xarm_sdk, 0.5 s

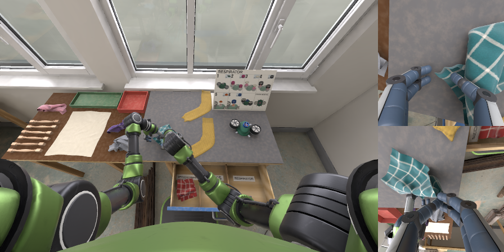R 437 148 877, 9 38 -92, -100 1 -10, 0, tips 0 -4 146, 12 2 147, -12 2 147. L 526 240 783, -1 3 -100, 17 -98 -4, 36, tips 0 27 145, 12 -26 147, -12 -27 147. Base. Head 0 57. Camera 103 1 1601, 54 0 -84, 0 -100 0
right.set_servo_cartesian([436.6, 147.5, 876.8, -173.9, 22.1, -88.1])
right.set_gripper_position(0)
right.move_thumb(0.0, -4.2, 145.7)
right.move_index(11.5, 1.9, 147.0)
right.move_middle(-11.5, 2.2, 147.3)
left.set_servo_cartesian([525.5, 239.8, 783.0, -178.0, 0.2, 9.9])
left.set_gripper_position(245)
left.move_thumb(0.0, 27.0, 145.5)
left.move_index(11.5, -26.3, 146.6)
left.move_middle(-11.5, -26.6, 147.1)
base.move(0.0, 0.0, 0.0)
head.move(0.1, 57.2)

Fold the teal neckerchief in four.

right.set_servo_cartesian([436.6, 147.6, 876.9, -173.9, 22.1, -88.1])
right.set_gripper_position(1)
right.move_thumb(0.0, 22.5, 128.8)
right.move_index(11.5, -19.6, 134.9)
right.move_middle(-11.5, -20.0, 134.5)
left.set_servo_cartesian([525.2, 240.8, 776.7, -178.0, 0.3, 10.0])
left.set_gripper_position(244)
left.move_thumb(0.0, 26.9, 145.5)
left.move_index(11.5, -26.1, 147.0)
left.move_middle(-11.5, -27.0, 147.0)
